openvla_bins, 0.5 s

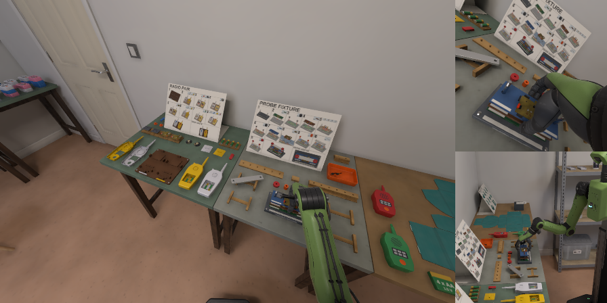R 265 209 702, -2 72 70, 40 -63 66, 64, tips 15 7 125, 24 87 125, 7 86 126, -11 43 57. Base. Camera 699, 0 -73 -69

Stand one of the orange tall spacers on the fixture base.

128 121 123 126 127 123 174 128 131 128 128 124 128 128 125 128 128 128 133 128 128 128
